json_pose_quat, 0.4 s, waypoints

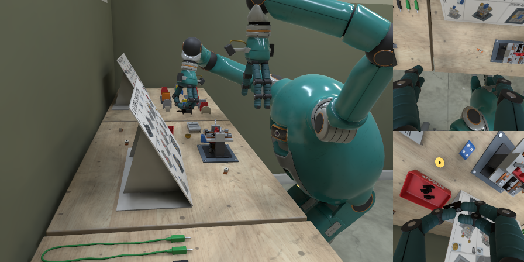R 517 -60 141, 16 18 -97, -57 82 6, 4, tips 0 -12 130, 12 12 131, -12 6 130. L 375 315 274, 0 0 -100, 0 -100 0, 126, tips 0 75 145, 12 -74 147, -12 -74 147. Base. Camera 639 1083 443, -15 -94 -32, -99 14 3
{"right": {"position": [0.517, -0.060, 0.141], "rotation": [0.104, -0.292, 0.949, 0.064], "gripper": 0.004, "thumb": [0.000, -0.012, 0.130], "index": [0.012, 0.012, 0.131], "middle": [-0.012, 0.006, 0.130]}, "left": {"position": [0.375, 0.315, 0.274], "rotation": [0.001, -1.000, -0.001, 0.000], "gripper": 0.126, "thumb": [0.000, 0.075, 0.145], "index": [0.012, -0.074, 0.147], "middle": [-0.012, -0.074, 0.147]}, "base": [0.000, 0.000, 0.000]}

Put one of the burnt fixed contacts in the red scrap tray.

{"right": {"position": [0.587, -0.111, 0.098], "rotation": [0.115, -0.155, 0.981, 0.031], "gripper": 0.000, "thumb": [0.000, -0.009, 0.129], "index": [0.012, 0.007, 0.129], "middle": [-0.012, 0.006, 0.129]}, "left": {"position": [0.374, 0.315, 0.275], "rotation": [-0.001, -1.000, -0.001, -0.001]}}
